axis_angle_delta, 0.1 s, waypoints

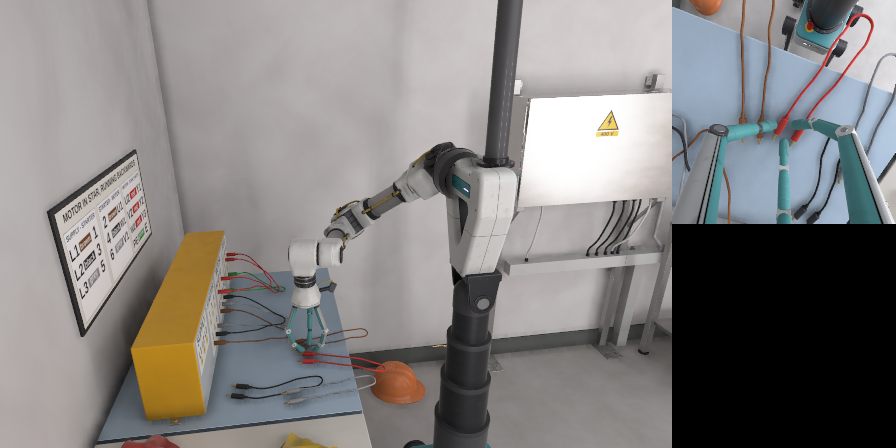R 452 -55 885, 0 0 -100, 17 99 0, 25, tips 0 -19 199, 17 9 199, -16 9 199. Base. Camera 477 1030 1675, -10 -93 -36, -99 11 -3

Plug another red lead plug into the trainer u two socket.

position: 0.2 0.0 -2.4; rotation: 0.05 0.11 0.99 0.4; gripper: 2.5; thumb: 0.0 0.0 0.0; index: 0.0 0.0 0.0; middle: 0.0 0.0 0.0
base: 0.0 0.1 0.0
